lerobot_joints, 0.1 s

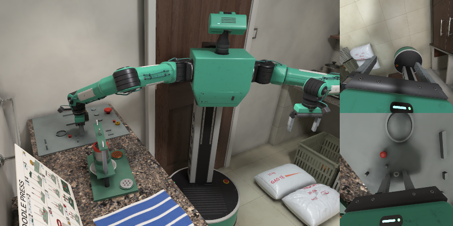R joints 104 35 110 97 81 62 -50, 201 -766 20, -1 0 -100, -97 -23 1, 35. L joints 84 68 -72 126 96 -101 58, 448 317 188, 0 0 -100, 0 -100 0, 110. Torso joints 684. Base. Camera 1448 -392 814, -88 7 -47, 7 100 3
{"right_j1.pos": 103.5, "right_j2.pos": 34.6, "right_j3.pos": 109.7, "right_j4.pos": 96.8, "right_j5.pos": 80.8, "right_j6.pos": 61.5, "right_j7.pos": -50.2, "right_grip.pos": 32, "left_j1.pos": 84.2, "left_j2.pos": 68.2, "left_j3.pos": -72.2, "left_j4.pos": 126.0, "left_j5.pos": 95.7, "left_j6.pos": -101.3, "left_j7.pos": 58.1, "left_grip.pos": 100, "t1.pos": 683.6, "forward.pos": 0.0, "left.pos": 0.0, "turn_left.pos": 0.0}

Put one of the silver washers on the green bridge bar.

{"right_j1.pos": 103.5, "right_j2.pos": 34.6, "right_j3.pos": 109.7, "right_j4.pos": 96.7, "right_j5.pos": 80.7, "right_j6.pos": 61.5, "right_j7.pos": -50.1, "right_grip.pos": 29, "left_j1.pos": 84.2, "left_j2.pos": 68.2, "left_j3.pos": -72.2, "left_j4.pos": 126.0, "left_j5.pos": 95.7, "left_j6.pos": -101.3, "left_j7.pos": 58.1, "left_grip.pos": 100, "t1.pos": 683.7, "forward.pos": 0.0, "left.pos": 0.0, "turn_left.pos": 0.0}
